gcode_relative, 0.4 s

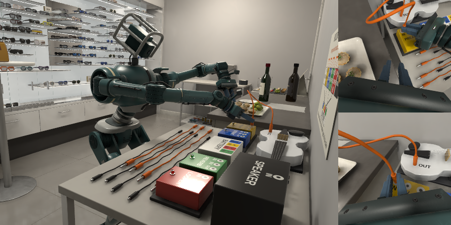R 641 203 908, 66 58 -48, 66 -75 1, 12. L 489 293 973, 50 -22 -84, -39 -92 1, 21. Base. Camera 1045 -934 1179, -61 76 -22, 77 64 4

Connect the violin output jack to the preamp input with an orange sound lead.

T1 G91 G1 X0.7 Y-0.5 Z-6.5 A0.0 B0.0 C0.0 S0.0
